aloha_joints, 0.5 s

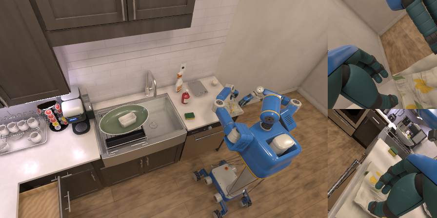R joints 32 81 -37 105 130 -61 -71, 477 -253 1007, 2 24 -97, 8 97 24, 26, tips 15 26 124, 21 66 126, 4 67 125. L joints 86 11 -75 55 106 -48 -31, 594 -224 1009, 1 -8 -100, -13 99 -8, 37, tips 15 -21 124, 21 -72 125, 4 -73 125. Torso joints 655. Base. Camera -391 1103 2475, 57 -30 -77, -39 -92 7
[1.509, 0.190, -1.305, 0.959, 1.857, -0.838, -0.533, 0.38, 0.015, -0.021, 0.124, 0.021, -0.072, 0.125, 0.004, -0.073, 0.125, 0.553, 1.416, -0.639, 1.834, 2.272, -1.066, -1.240, 0.27, 0.015, 0.026, 0.124, 0.021, 0.066, 0.126, 0.004, 0.067, 0.125, 0.655, 0.000, 0.000, 0.000]

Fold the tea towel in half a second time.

[1.423, 0.507, -1.348, 1.396, 1.812, -0.832, -0.484, 0.38, 0.015, -0.021, 0.124, 0.021, -0.072, 0.125, 0.004, -0.073, 0.126, 0.583, 1.367, -0.684, 1.850, 2.197, -1.049, -1.201, 0.10, 0.015, 0.033, 0.124, 0.021, 0.055, 0.126, 0.004, 0.058, 0.125, 0.655, 0.000, 0.000, 0.000]
